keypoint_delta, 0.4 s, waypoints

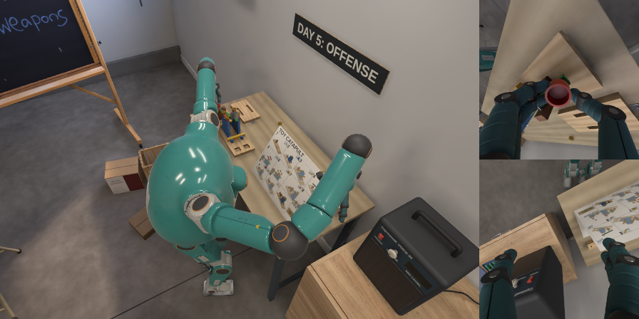R 302 775 521, 0 100 0, -9 0 100, 126, tips 0 -75 146, 12 74 147, -12 74 147. L -146 1120 1450, 20 90 -39, 36 30 88, 27, tips 0 23 145, 12 -22 146, -12 -22 146. Base. Camera 1204, 0 75 66, 100 1 0

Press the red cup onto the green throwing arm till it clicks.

R500499501i500500500m500500500 L500497502495494485505503512t500472487i500522492m500522492
